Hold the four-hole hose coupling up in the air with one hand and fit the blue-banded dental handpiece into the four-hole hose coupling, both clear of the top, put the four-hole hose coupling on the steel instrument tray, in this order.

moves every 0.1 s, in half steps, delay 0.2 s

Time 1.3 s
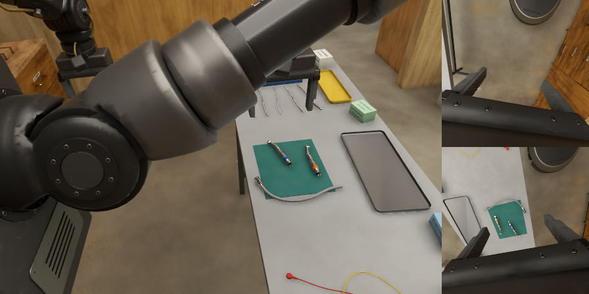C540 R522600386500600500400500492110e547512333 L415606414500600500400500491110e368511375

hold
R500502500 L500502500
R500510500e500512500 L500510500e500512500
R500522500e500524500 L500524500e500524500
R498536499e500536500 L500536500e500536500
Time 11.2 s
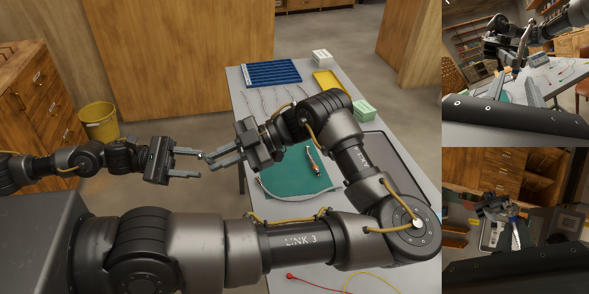C540 R482623372407533484530542414015e558615319 L477628378596492472481553418039e347634383

L536500493498502499500
L539500490
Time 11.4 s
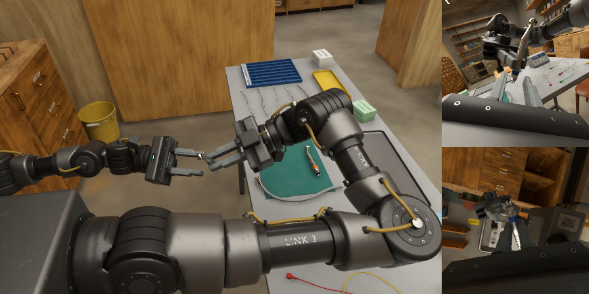C540 R481623373407533484530542414015e558615319 L480628377596492472481553418032e350633383

L533498491
L523498493
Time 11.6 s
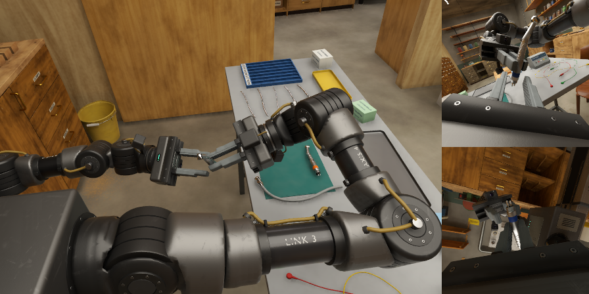C540 R482623372407533484530542414015e558615319 L484628376595491471480553417032e354634382

L515498494500500500468
hold
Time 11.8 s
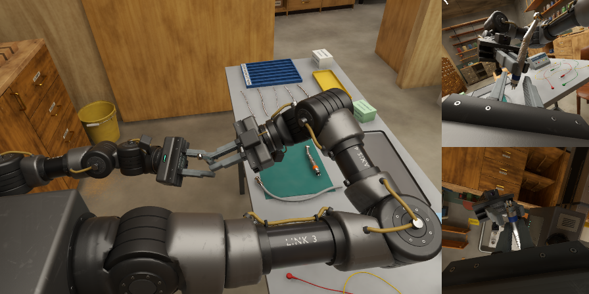C540 R482623372407533484530542414015e558615319 L486628376595491471480553417032e356633382

hold
hold
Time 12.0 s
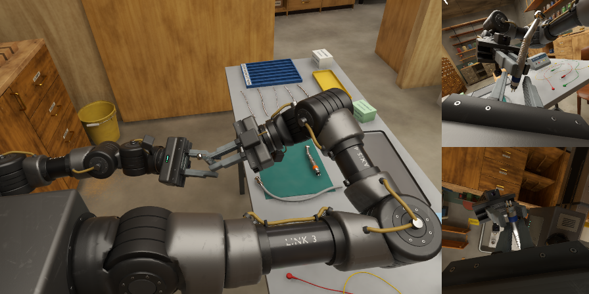C540 R482623372407533484530542414015e558615319 L487628375595491471480553417017e357633381

R498498499500500500521
hold
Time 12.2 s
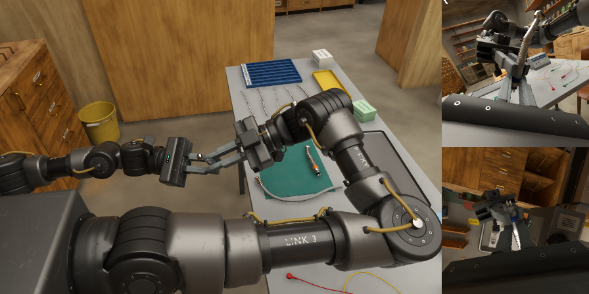C540 R482623373407533484530542414015e558614319 L487628375595491471480553417015e357633381

hold
L500498500
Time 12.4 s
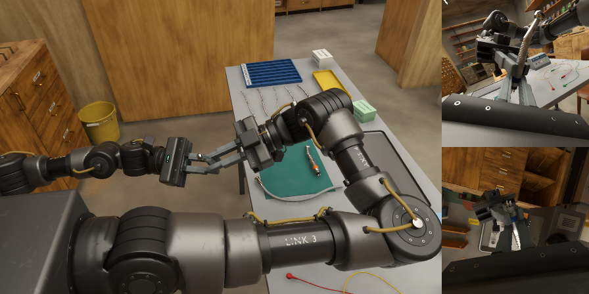C540 R481623372407533484530542414027e558615319 L487628375595491471480553417015e357633381

R502500501
R512496502
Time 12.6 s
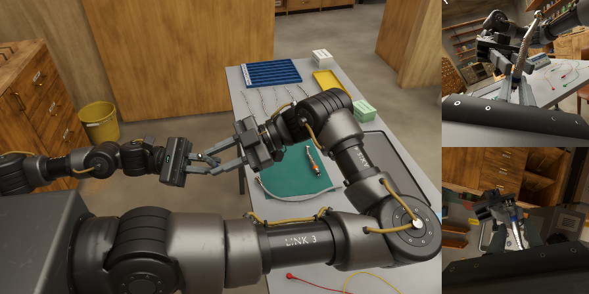C540 R481623372407533484530542414036e558615319 L487628375595491471480553417015e357633381

R525492504501500498500
R543492511507494495500
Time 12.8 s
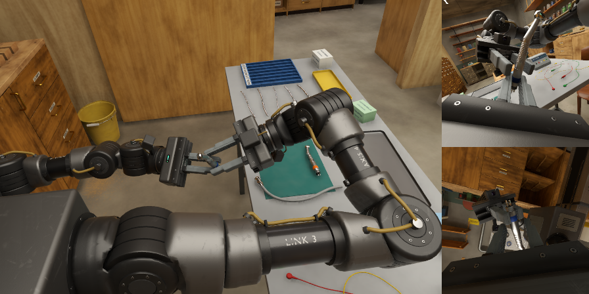C540 R482623373407533484530542414036e558614319 L487627375595491471480553417015e357633381

R553498517513486490500
R551514523522472482500 L491496505493498499500
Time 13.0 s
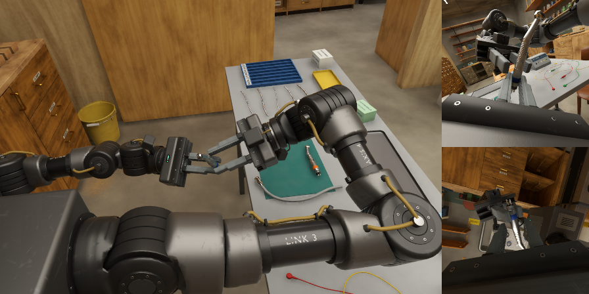C540 R486622373407534484531543415036e558610320 L487627375595491471480553417015e357633381

R540532527530462475500 L481494511483496502500
R530544529536454467500 L464486523468494502500
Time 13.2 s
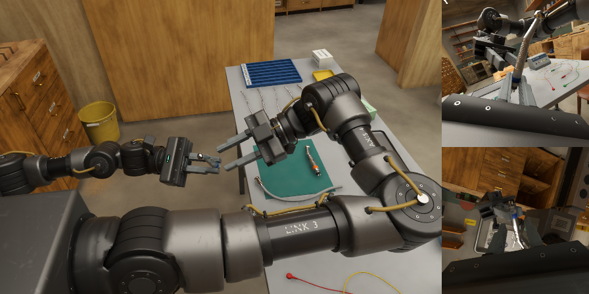C540 R491623375410539480538547420036e558596323 L487627375595491472480552417015e357633381

R526550531540452466500 L452480531453492504500
R529550531541452464500 L443476539442488502500
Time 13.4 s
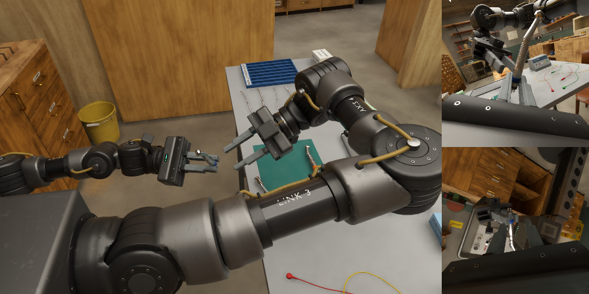C540 R494627378418550472554551433036e553578330 L485626377596489474481544412015e354635381

R532552533542452467500 L439474541436488503500
R534550535542452467500 L436474541433488503500
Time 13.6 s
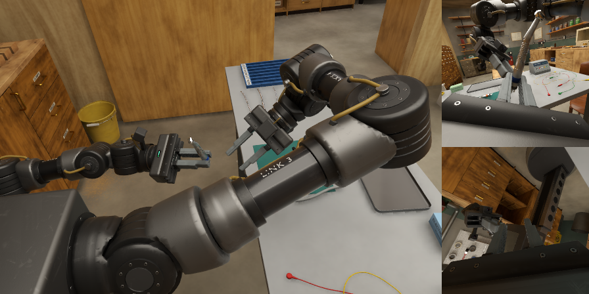C540 R497632381429563467569552449036e547567338 L479624381597486480484527405015e349639381

R531550538542452467500 L435474543433488503500
R531548538543452465500 L435476543433486503500
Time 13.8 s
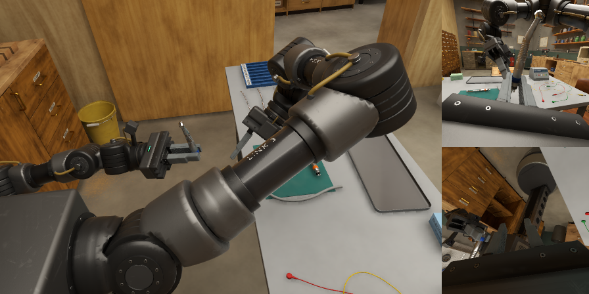C540 R500637384442574466581549468036e541560344 L473622385598484487488506401015e344643380

R530546539543452465500 L435476543436488503500
R532546541543452465500 L435476543435488505500
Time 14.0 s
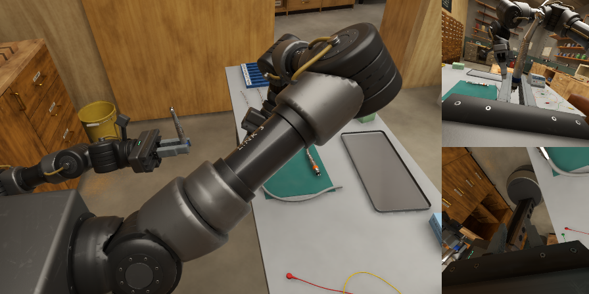C540 R503641388456584469590543488036e537556347 L467620389598483495492484402015e338646379

R532546541540452466500 L435478543435488505500
R530546542539454467500 L435480543435488505500
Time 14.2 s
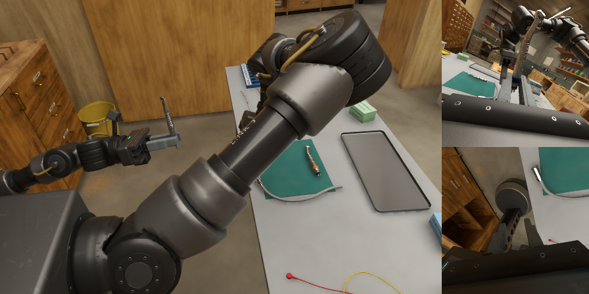C540 R506646392470592475594533508036e534553349 L461617393599484502496463407015e333647378

R528546542539456467500e494500511 L436480541435488505500
R523550536534464473500e503512510 L436478541433488503500
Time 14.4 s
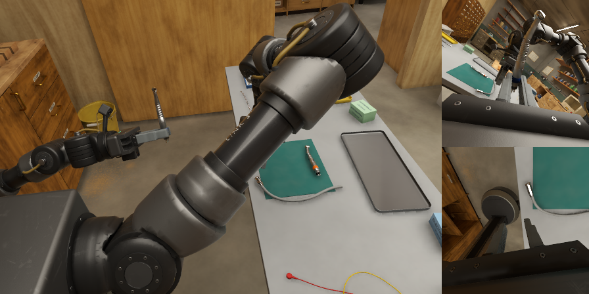C540 R509650396484597483594520526036e532552351 L455616397599487509501444417015e329647378

R517554527525472482500 L436478541435488505500
R512550514514484488500 L439482541438488504500
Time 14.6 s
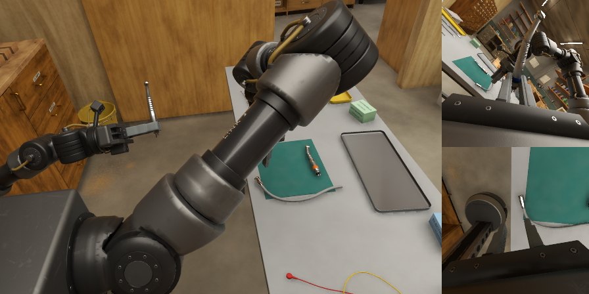C540 R511655399495600494591507540036e532553352 L449614401598491516505428431015e324646378

R503538505 L445484538443488504500
R500522500 L456488526455490502500
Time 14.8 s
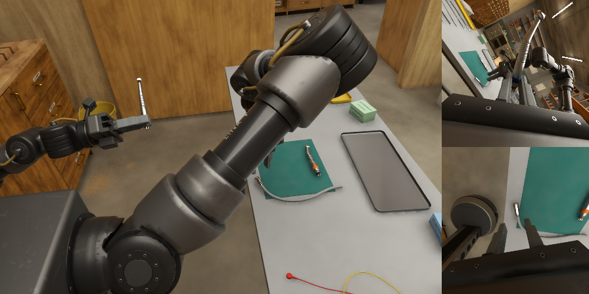C540 R513660401499600499588501547036e532555354 L443612405598497521508415448015e320643379

R498508499502500501500 L470490515470494502500
L487494507486498502500
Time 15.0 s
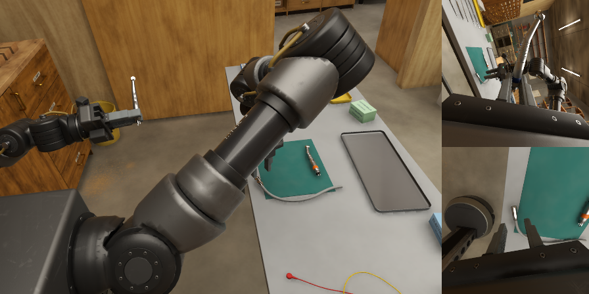C540 R513663401500600499588500547036e532556355 L438611408597501524510408463015e317640380

hold
hold
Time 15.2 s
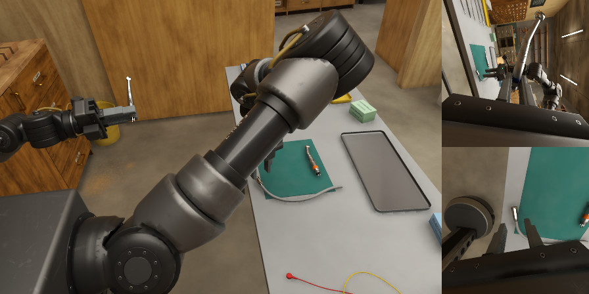C540 R513663401500600500588500547036e533556355 L437610409597503525512406469015e316638380

R500500500 L499500502
hold
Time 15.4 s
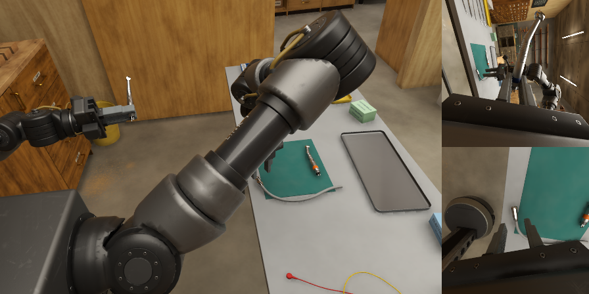C540 R513663401500600500588500547036e533556355 L437610409597504525512406469015e316638380

R501504498500502500496
R501514498500506500500
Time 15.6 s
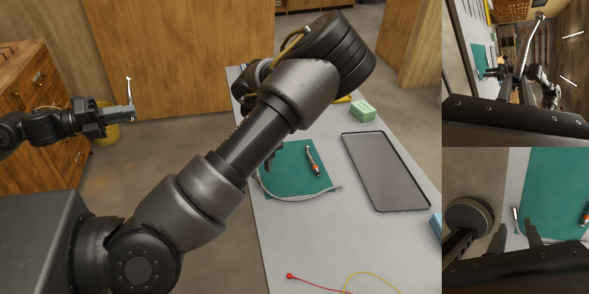C540 R513663401500600500588500547036e533556355 L436610409597504525512406469015e316638380

R501528498500512500500
R501542498500516500500
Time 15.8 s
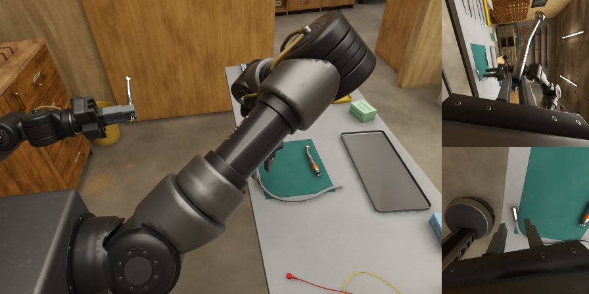C540 R513664401500600500589500546033e533557355 L436610409597503525511406469015e316638380

R501548498500514500500
R500544500
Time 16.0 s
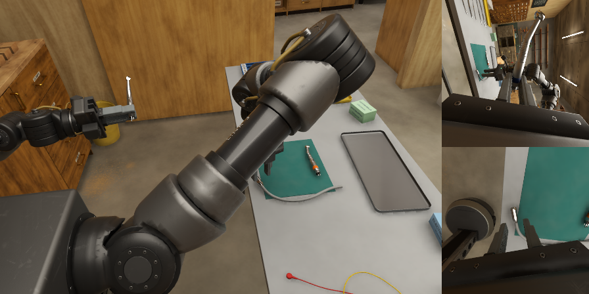C540 R513667401500600500591500541032e533559356 L436610409597504525512406469015e316638380

R500532500
R498520499
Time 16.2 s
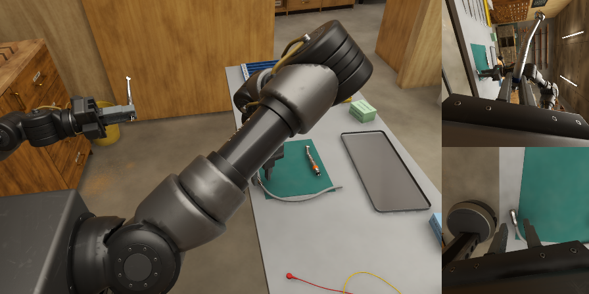C540 R513672401500600500592500538032e534562358 L436610409597504525512406469015e316638380

R498510499500500500468
hold
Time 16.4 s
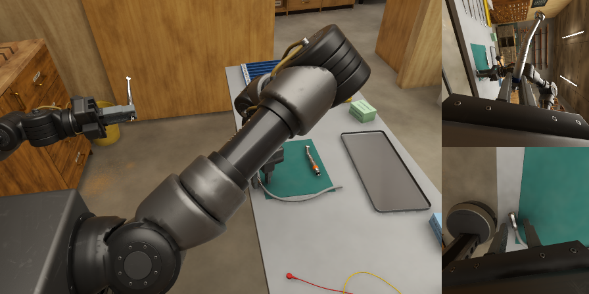C540 R513674401500600500592500538032e534563359 L436610409597504525512406469015e316638380

R500502500
hold
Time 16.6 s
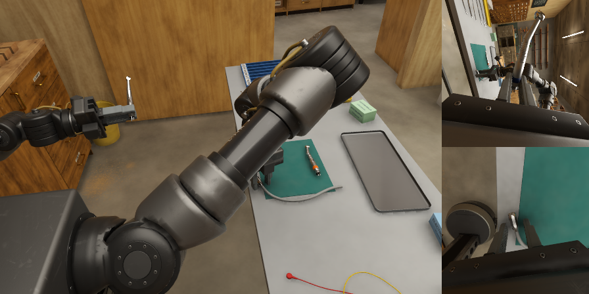C540 R513674401500600500592500538020e533563359 L436610409597503525511406469015e316638380

hold
hold
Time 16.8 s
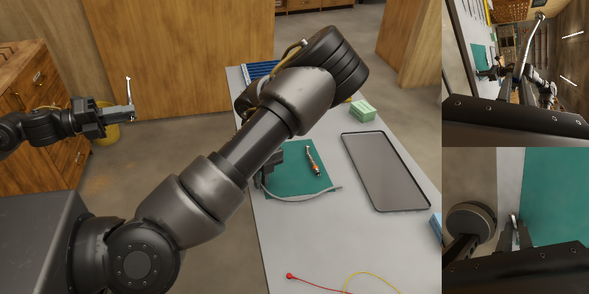C540 R513674401500600500592500538012e533563359 L436610409597503525511406469015e316638380

R500496500
R500486500
R498462499
R496436499502500501500
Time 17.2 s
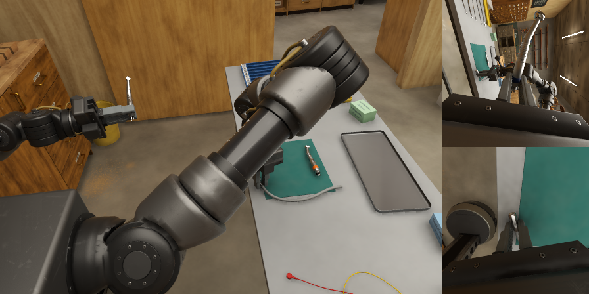C540 R513674401500600500592500538012e534563359 L436610409597503525511406469015e316638380

R486412502503502505500 L508500499
R472398503506502512500 L523500503
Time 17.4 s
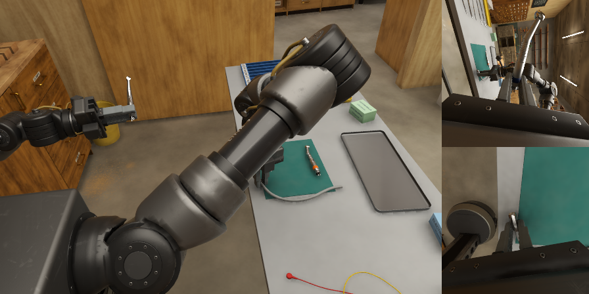C540 R513670401500600500592500538012e534560356 L437610410597504525512406469015e316638380

R453392504508504519500 L553504514
R437390506512506527500 L585506524
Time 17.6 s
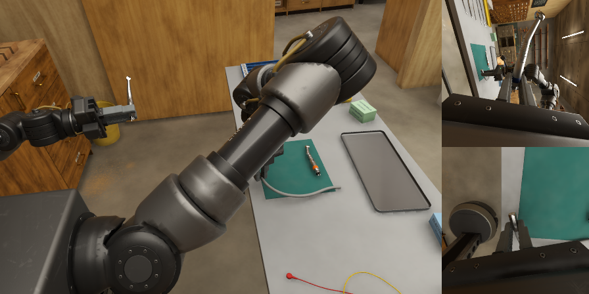C540 R511662401498600502593502538012e534555352 L437610409597503525511406469015e317638380

R427388508514506534500 L613510531
R423388507514506537500 L628510535
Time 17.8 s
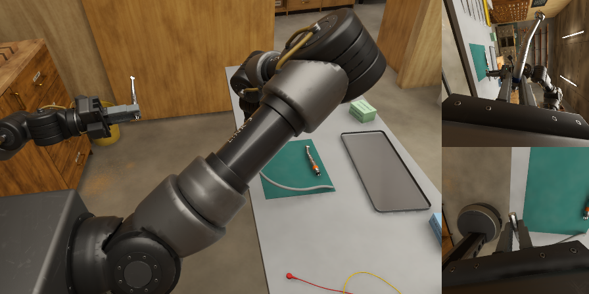C540 R507651402491599505593506537012e535552345 L443610411597503525511406469015e324638382

R423390507515506535500 L632510536
R425394507515506532500 L630510532
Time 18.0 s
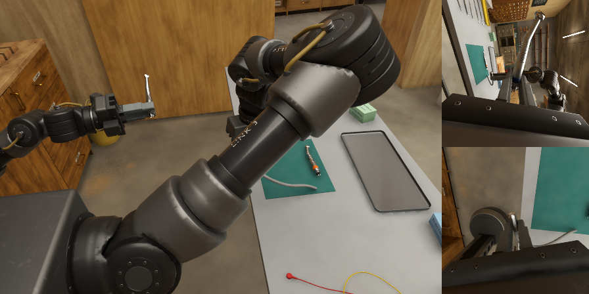C540 R500641403480598510592515535012e538551339 L454611414597503525511406469015e335637383

R438410507512504527500 L614510524498498499500
R455434505508504522500 L592510512
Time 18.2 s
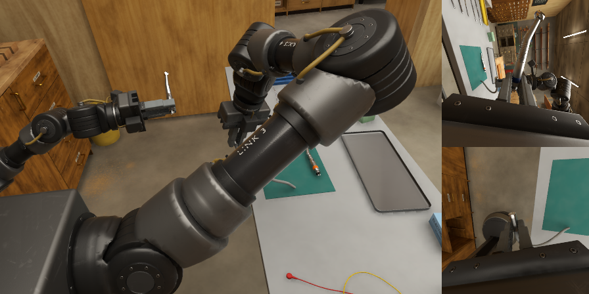C540 R493631403470594516591523534012e540551334 L466612418597504524511406469015e347634383

R475464503504502514500 L563510501
R486484502 L536508493500500500500
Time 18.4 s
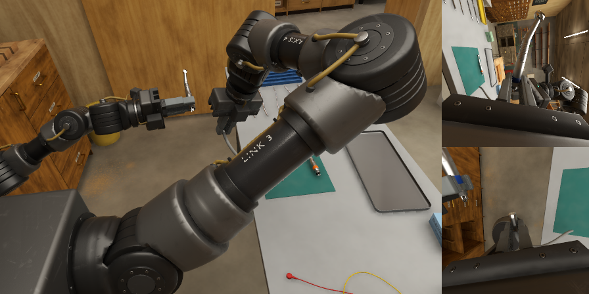C540 R487622404462591519589530534012e541551332 L477613420597503525511405469015e356632382

L515504491
hold
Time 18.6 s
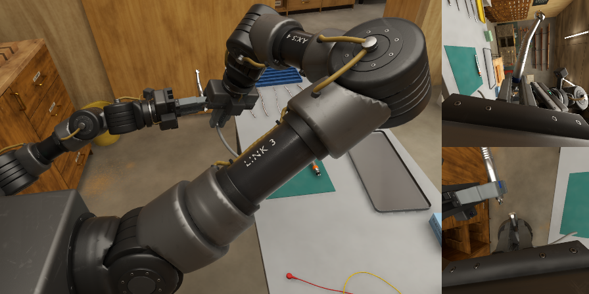C540 R485619404459589521588533534012e542552331 L483614420597503525511405470015e360632381

L500500497
hold
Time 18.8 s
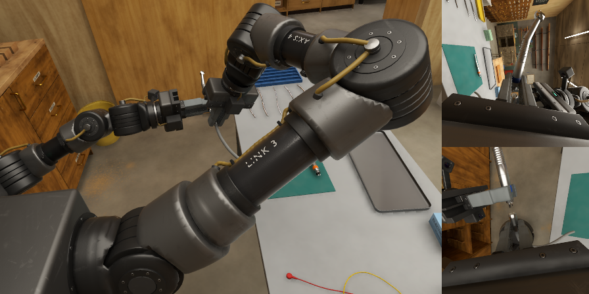C540 R485619404459589521588533534012e542552331 L484615419597503525511405470015e360632381

hold
hold
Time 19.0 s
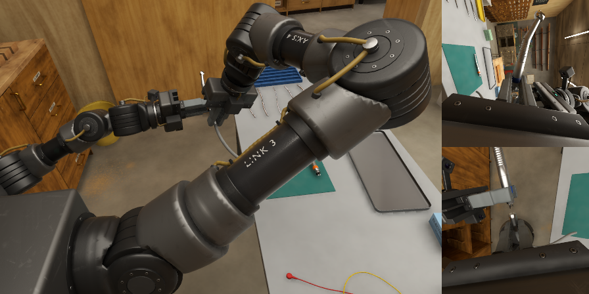C540 R484619404459589521588533534012e542552331 L484615419597503525511405470015e360632381

hold
L500494497501500498500
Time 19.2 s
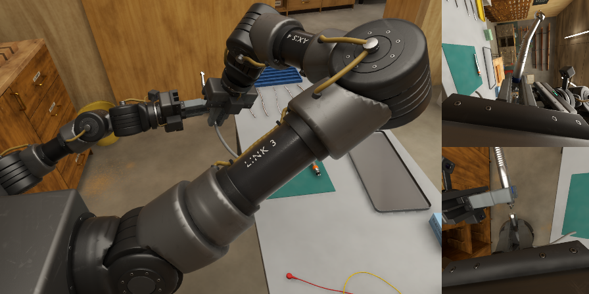C540 R485619404459589521588533534012e542552331 L484615419597503525511405470015e360632381

L499492494502500494500
L501492493
L501494493501500496500
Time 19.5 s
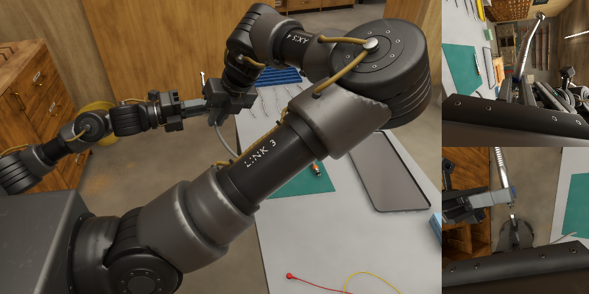C540 R484619404459589521588533534012e542552331 L484614418597503525511405469015e360633381

L501496493
L502500491501500498500
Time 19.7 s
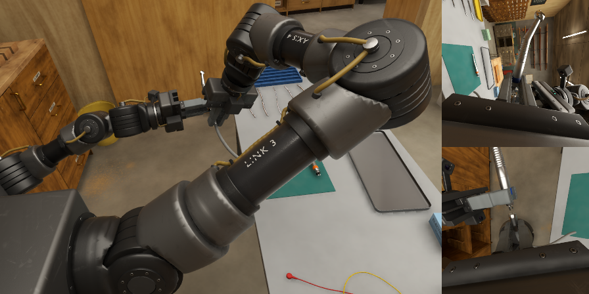C540 R485619404459589521588533534012e541552331 L484614418597501525509405469015e360633381

L502502491
L502504491
